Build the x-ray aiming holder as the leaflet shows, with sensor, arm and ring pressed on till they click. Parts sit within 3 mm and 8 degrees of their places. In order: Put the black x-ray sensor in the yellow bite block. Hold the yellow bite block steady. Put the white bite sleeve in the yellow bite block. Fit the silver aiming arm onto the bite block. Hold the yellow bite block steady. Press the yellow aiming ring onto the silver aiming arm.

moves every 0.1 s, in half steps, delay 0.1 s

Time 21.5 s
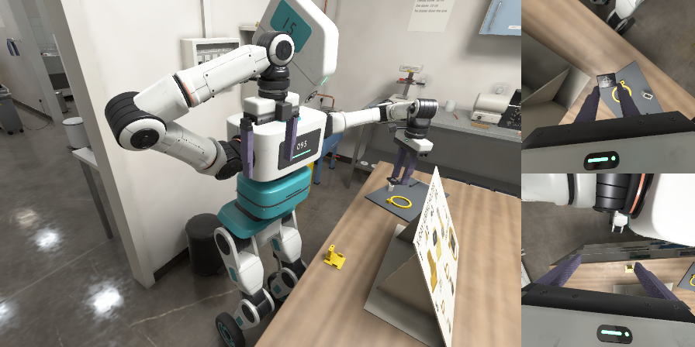C530 R505578389500600500573500568128e442540360 L626622449501600501487499599041e633579521

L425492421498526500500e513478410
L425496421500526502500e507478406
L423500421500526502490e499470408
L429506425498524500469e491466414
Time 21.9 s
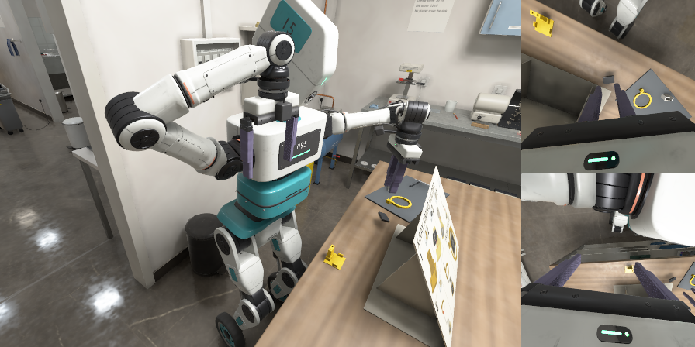C530 R505578389500600500573500568128e442540360 L610620431501600501507499600031e637575500

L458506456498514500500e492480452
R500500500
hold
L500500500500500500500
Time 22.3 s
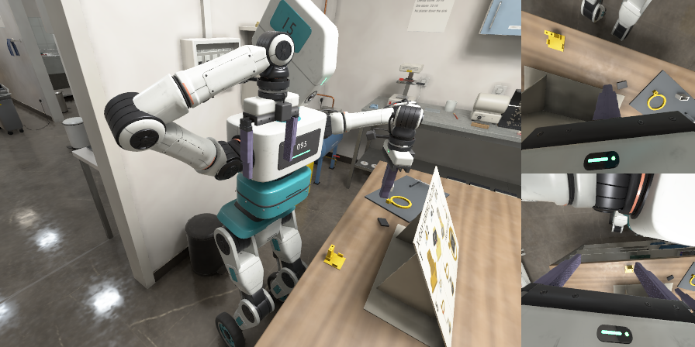C530 R505578389500600500573500568128e442540360 L603621423501600500516499599000e635570488

hold
hold
L502504506498492500540
L502510512498480500540
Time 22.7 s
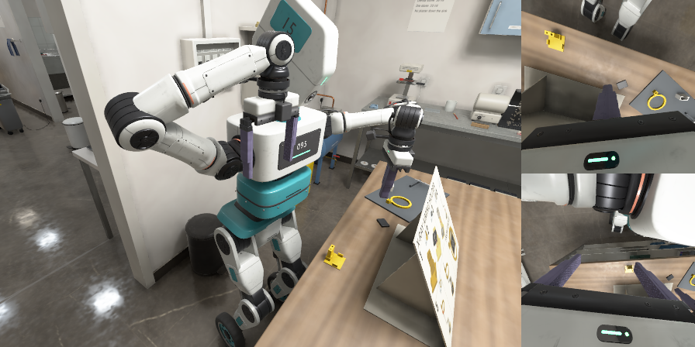C530 R505578389500600500573500568128e442540360 L602621423502600501515499599000e635570488

L502518518496462500540
L506524522494448500540
L510530528492436502540
L510534530492426504540
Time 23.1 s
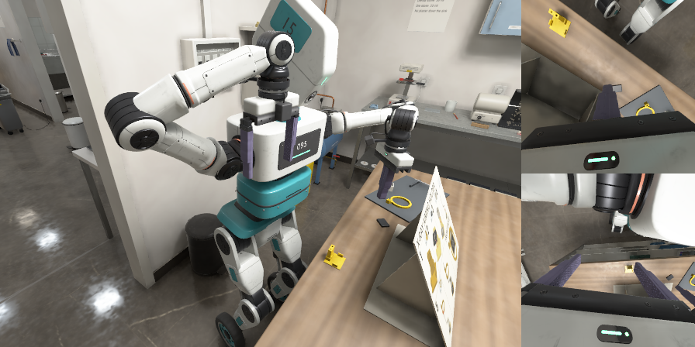C530 R505578389500600500573500568128e442540360 L603626427502600497483503599000e636572493

L514536528492422504540
L516538524492422504540e499514554
L520536520492422506540e496512548
L524534518492422506526e496516548
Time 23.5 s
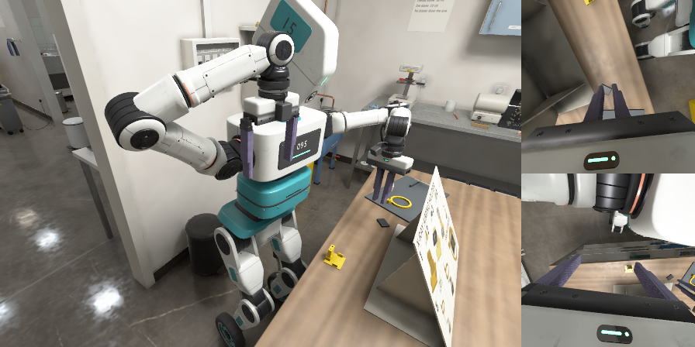C530 R505578389500600500573500568128e442540360 L606634433502600492431507572030e636575505

L528536516492422508500
L530536512490424508500
L530536508492430508500
L530534504494436508500
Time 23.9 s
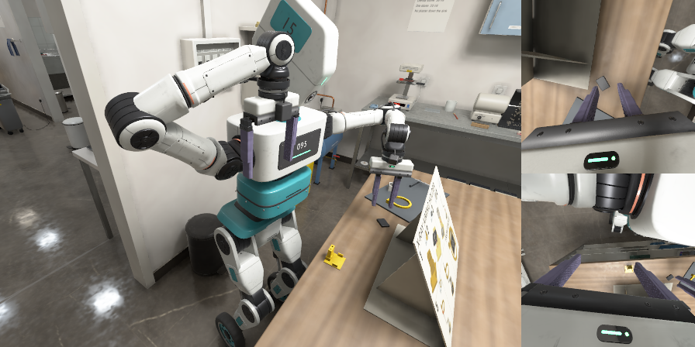C530 R505578389500600500573500568128e442541360 L612642436503599487402506521045e635580516

L526532502494452506500
L516526500496468504500
L508518500498484502500
L502510498498494500500
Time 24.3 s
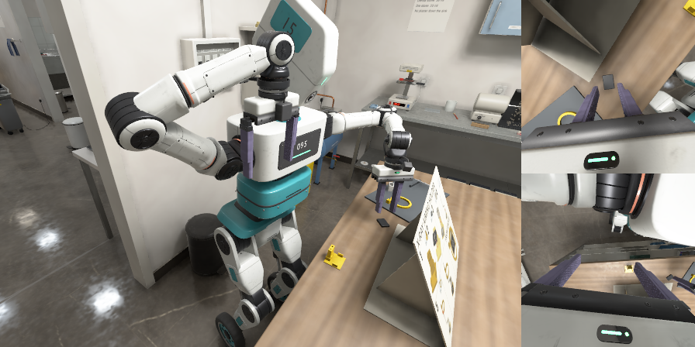C530 R505578389500600500573500568128e442540360 L617648437503599484401501489045e634583520

L502504498
hold
L500500500
hold
L500502500
L500512498
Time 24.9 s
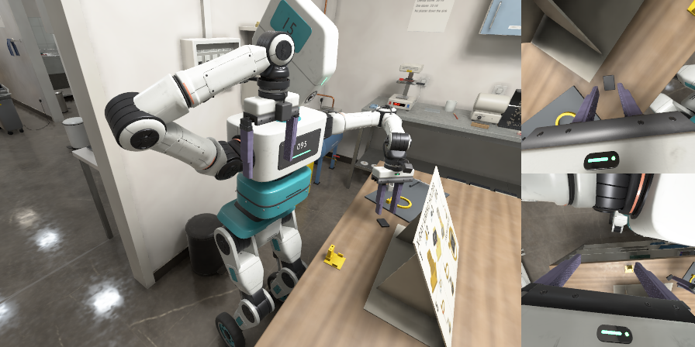C530 R505578389500600500573500568128e442540360 L617649437503599483401501487045e634584521

L498524494500502500500
L498534492
L500540492500502502500
L500534494e500502490
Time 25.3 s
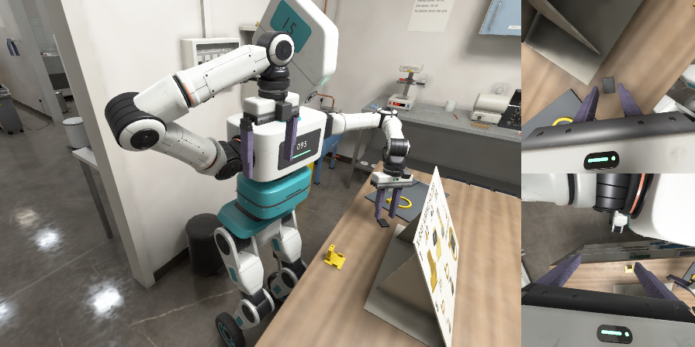C530 R505578389500600500573500568128e442540360 L617655435503599483401501488045e634585519

L500520496500500500500
L500508498
L500504500
L500502500
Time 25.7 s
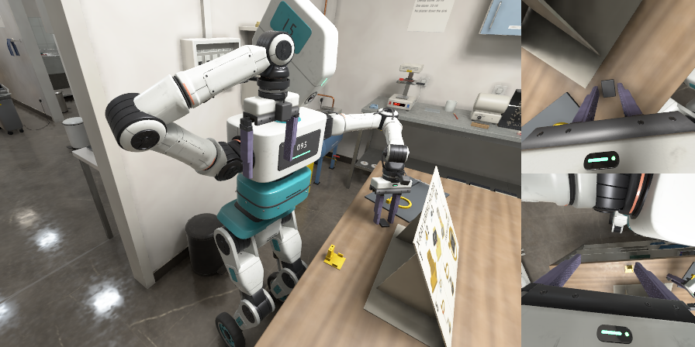C530 R505578389500600500573500568128e442541360 L617659435502599484401501489045e635586518

hold
L500500500500500500460
L500500500500500500460
L500500500500500500460
hold
L500500500500500500461
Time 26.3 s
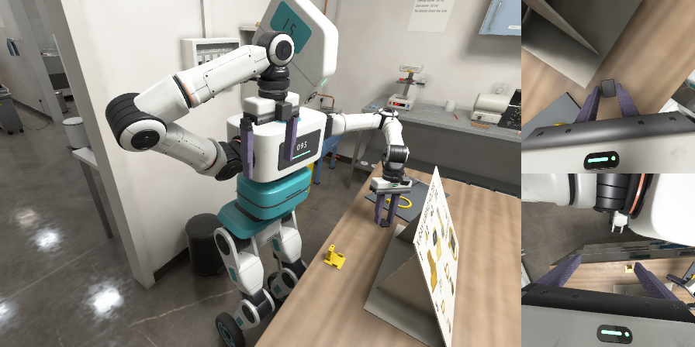C530 R505578389500600500573500568128e442541360 L617659435502599483401501489031e635586518

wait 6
L500494500
L500488500
L498476498498500500500
R502502500500500500460 L494466496496500504500
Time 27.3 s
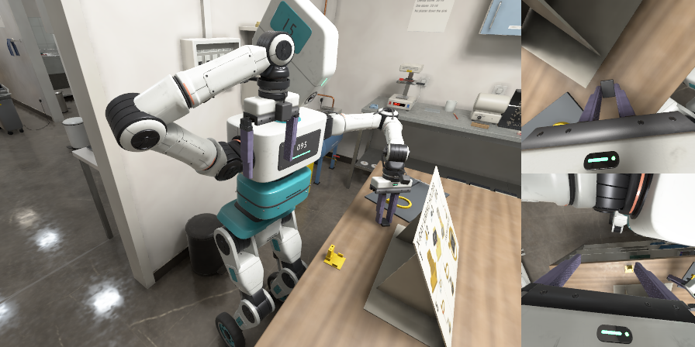C530 R505578389500600500573500568128e442541360 L617658435502599483401501489030e635586518

R514508504506504496460 L486456490486498512500
R532518506516508490460 L474452484474496520500
R560532513530516480500 L458448476460496530500
R586546517542524472460e490544470 L446444467450496539500
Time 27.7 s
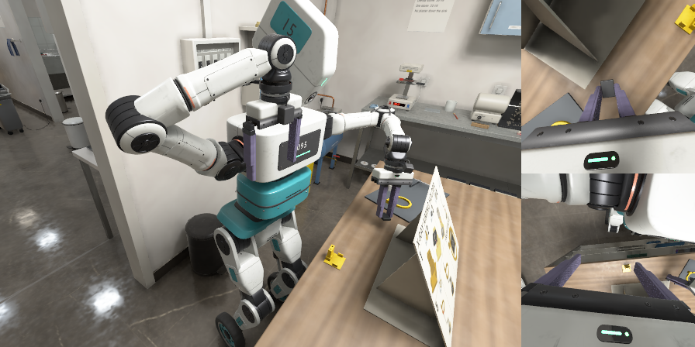C530 R508580390504600506575494566127e443542358 L614649432495596473401491487030e632585525

R606554521552528471460e490554466 L440438463442494545500
R618558523560530469470e494564464 L438436461440494547500
R618554521562528471500e500568464 L442438465442496547500
R610548517562526473500e506566468 L446438469446498547500
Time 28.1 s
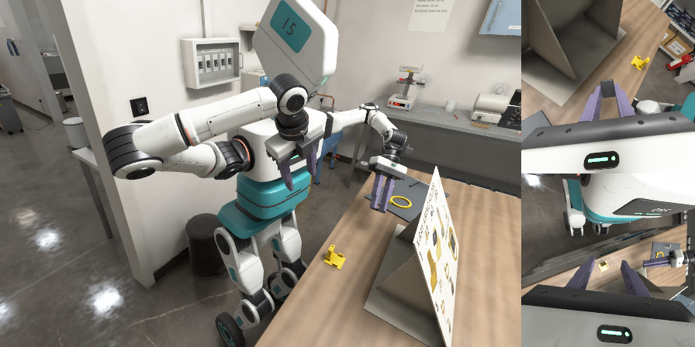C530 R530591395527588539581457540058e442554351 L601636425470571436410457495030e622587543

R596542515556520477500e510558472 L456444476452498542500
R580534513548516482500e518546476 L466454480460498534500
R572528511542514486500e526544476 L468460484464500530500
R570528511542512486500e532548476 L468458484466502530500
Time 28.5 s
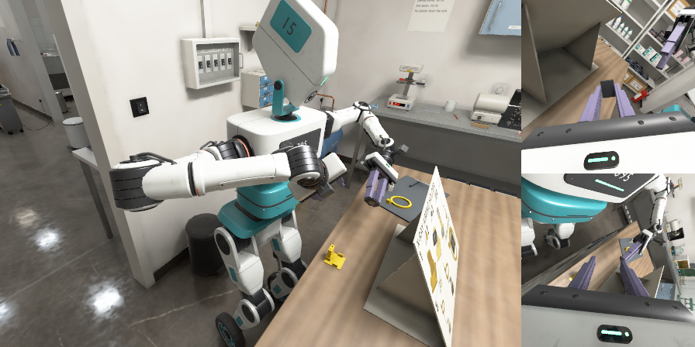C530 R551601398547560565576435505058e446565345 L591624419455533417426434513030e617588549

R574530511546510486500e544552474 L468456484466502532500
R578532511548510486500e558560475 L468456486464502532500
R578532515544510488500 L474460488466500528500
R572528521538508490500 L482466490472500524500
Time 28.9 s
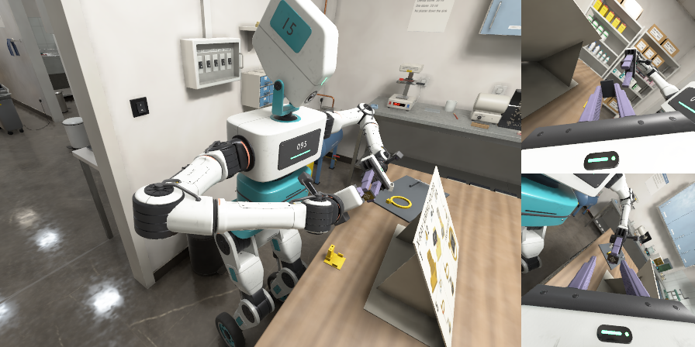C530 R567607401556531577570433476058e456576339 L584615416450499413444424533030e621590545

R558518523528504492500 L488474494480500516500
R538510520516502494500 L494486498490500508500
R520504514
hold
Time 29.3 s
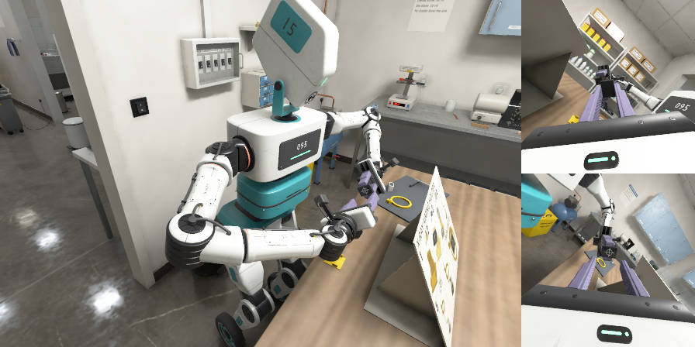C530 R580612405559511580566436460058e467590337 L581609414452480415453424545030e625592539

hold
hold
R504500506
R510502514
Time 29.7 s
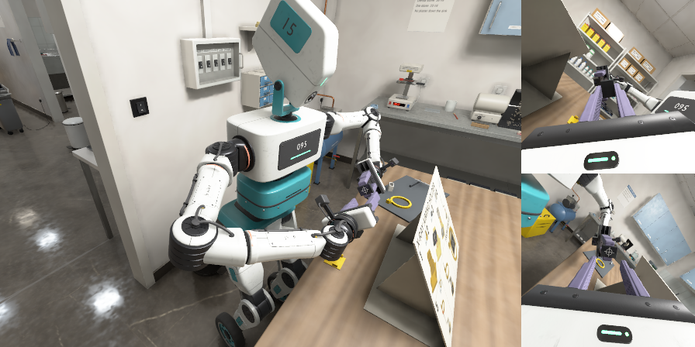C530 R580612406560511579565436460058e468591337 L581609414452480415453424545030e625592539

R516504520
R518504524
R516502520
R510502514
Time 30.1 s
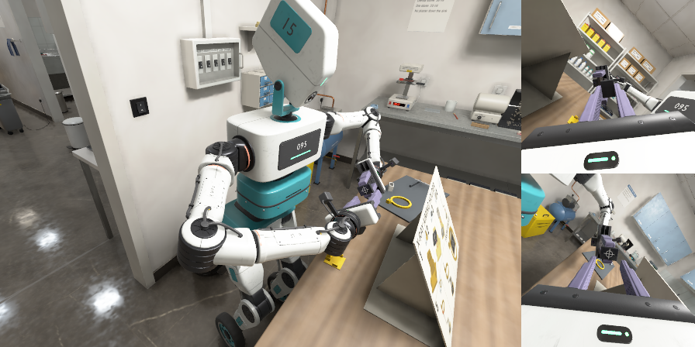C530 R584613411560511580565436460058e472592337 L581609414452480415453424545030e625592539

R504502506
R502502502
R500500502
hold
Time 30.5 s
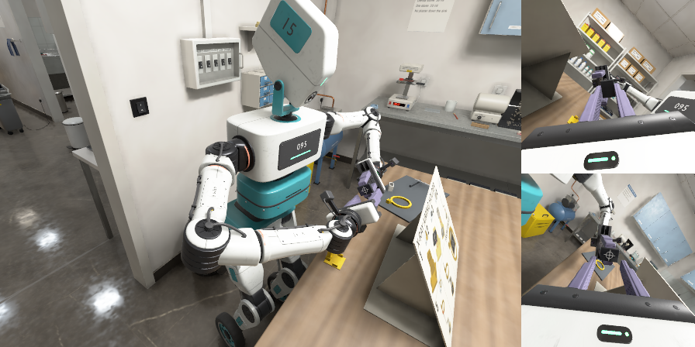C530 R585613412560511580565436460058e474592337 L581609414452480415453424545030e625592539

hold
R500500498500500500460
R500500500500500500460
R500500500500500500460
hold
R500500500500500500460
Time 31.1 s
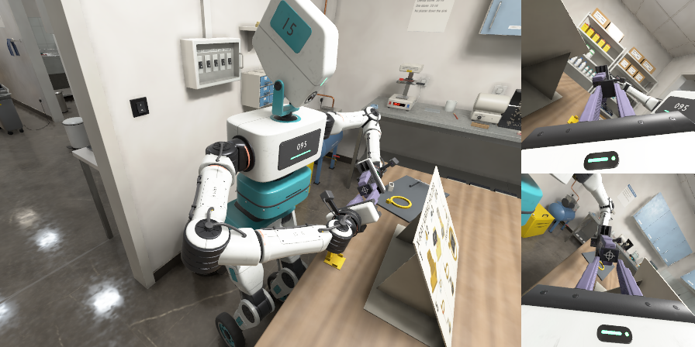C530 R585613412560511580565436460041e474592337 L581609414452480415453424545030e625592539

R500500500500500500490
R500500500500500500490
R500500500500500500490
hold
hold
hold
hold
hold
L500500500500500500515
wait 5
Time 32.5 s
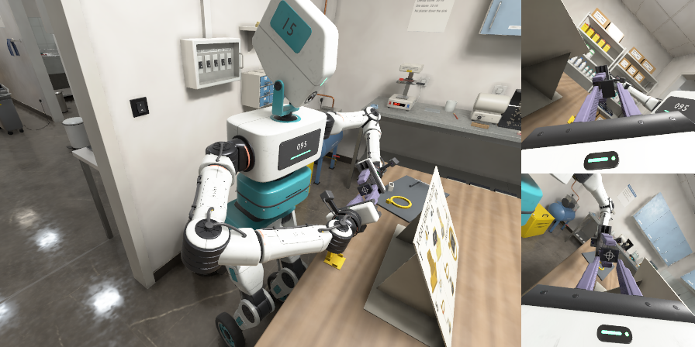C530 R585613412560511580565436460041e474592337 L581609414452480415453424545045e625592539

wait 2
L502502504
L504502510
R498504498496500500500 L512506520
R496508494488498502500 L522510534502500500500
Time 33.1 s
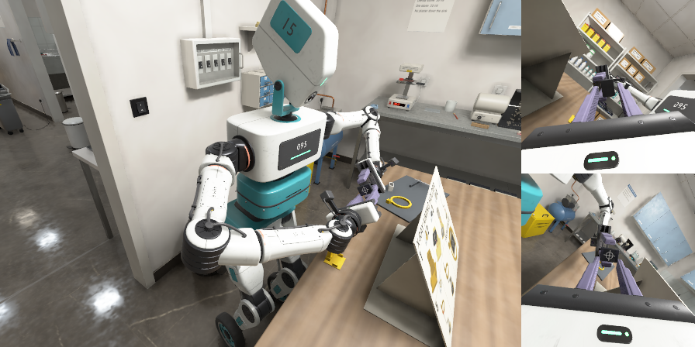C530 R585613412560511580565436460041e474592337 L582610416452480415453424545045e624592540

R492518490476496504500 L534516548512500498503
R488528484460494504500e504422502 L545524560524500498500
R482538476448490505500 L555532567538500496500
R478544468438486509500 L563540571554500497500
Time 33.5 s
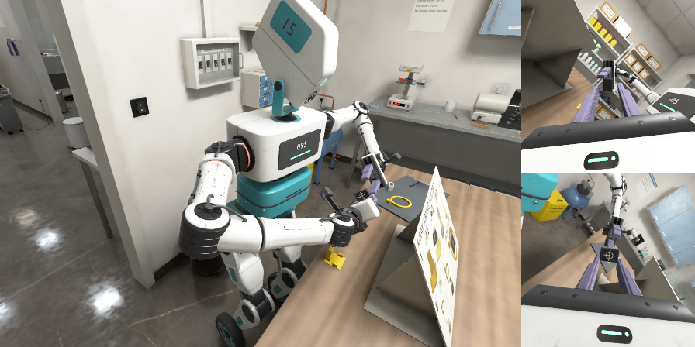C530 R582618409557530577567429478041e474583337 L590614427452491413452419534045e614589552

R476548462432482511500 L571548575566498495500
R474548460430478513500 L577550581574494493500
R474548458430476515500e546388548 L581550585576488493500
R472546456432472517500e555396559 L583550587576484491500
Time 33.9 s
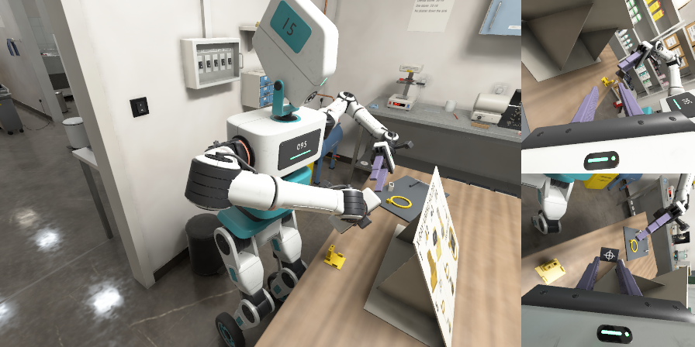C530 R577628401542569559572435523041e479560342 L606624445456537418448415489048e601580562

R470544456436468521500e563414563 L583550589576482489500
R468542456438466525500e569430567 L585548591574478487500
R470540456444466525500e573446567 L587546591572476485500
R474538462450466525500e571464563 L587542593570472481500
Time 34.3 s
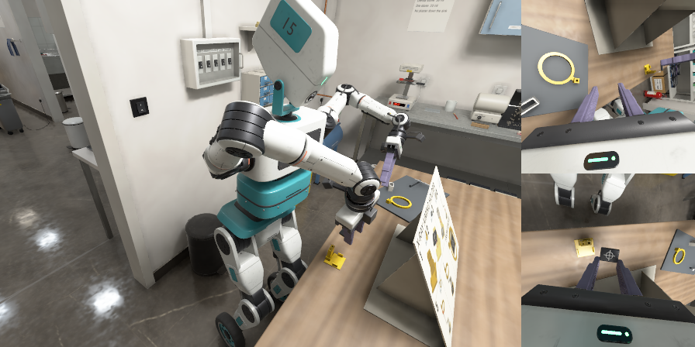C530 R571638391518595526569469566041e492541355 L624635465472579446448440439048e599571562

R478534468460472522500e560488541 L583540591566472477500e526476474
R484528478472482516500e542504520 L577538585560472477500
R490520486484488510500e528506512 L565534571550476478500
R496514496 L547530550536482482500
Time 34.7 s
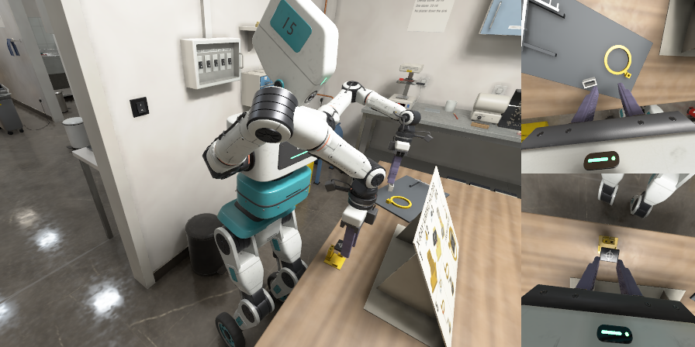C530 R567645385502600501557498582041e504537365 L642643485493599486459484410048e604566557

R500508500 L528524532522490488500
L510516514510496496500
L502510504
hold
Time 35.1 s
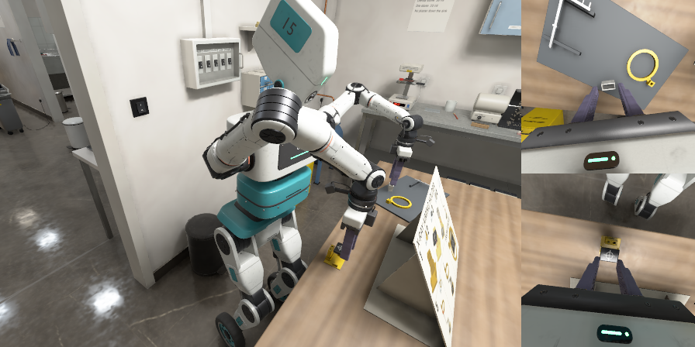C530 R566646384501600500556500583041e506538365 L647648491500600500465500406048e608568554

hold
hold
hold
R500514500500500502500
R500530500e516520492
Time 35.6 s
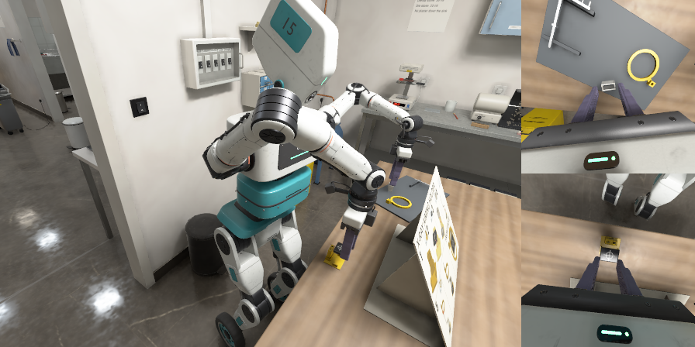C530 R566646384501600500556500583041e506538365 L647648491500600500465500406048e608568554

R500542500500502502500e516532482
R500544500e516530484
R500534500e514524490
R500524500e506518490
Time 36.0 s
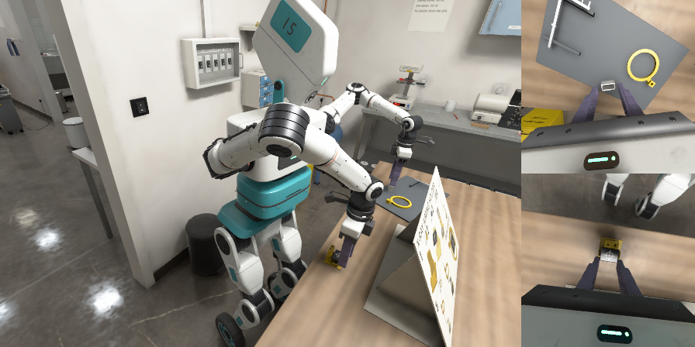C530 R566655384499600500557501582041e510544363 L647648491500600500465500406048e608568554

R500516500e502516488
R500514500e502516490
Re500512492
R500500500
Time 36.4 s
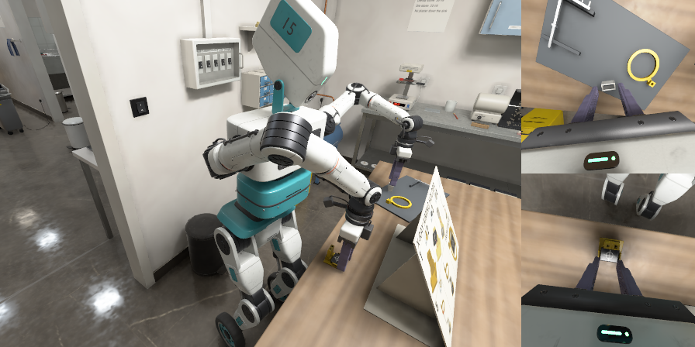C530 R566658384499600500557501582041e511547361 L647648491500600500465500406048e608568554

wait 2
R500504500
R500508500
R500514500
R500522498
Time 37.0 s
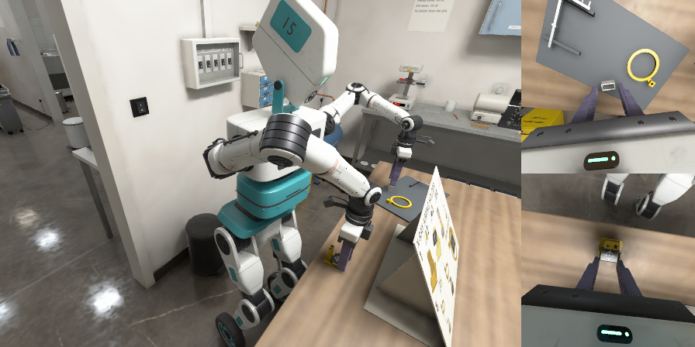C530 R566658384499600500557501582041e511548360 L647648491500600500465500406048e608568554

R500524498
R500524498
hold
hold
